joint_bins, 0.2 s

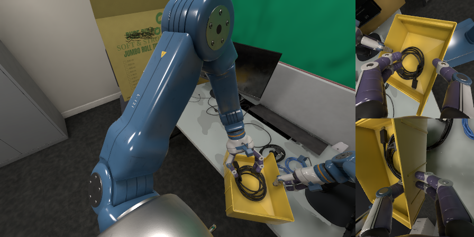R joints 105 -17 50 32 -72 44, 581 22 144, -36 35 -86, 63 -59 -50, 0, tips 0 -9 144, 12 8 145, -12 8 145. L joints 142 11 117 49 -38 -79, 477 125 227, 1 -59 -80, -87 39 -30, 64, tips 0 46 146, 12 -35 147, -12 -35 147. Torso joints 757. Camera 127 66 770, 38 58 -72, 82 -57 -2

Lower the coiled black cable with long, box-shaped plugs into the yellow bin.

127 128 127 128 127 128 0 128 128 128 128 128 128 128 128 128 127 170 136 111 131 83 107 128 124 128 128 128 128 128 128 128 128
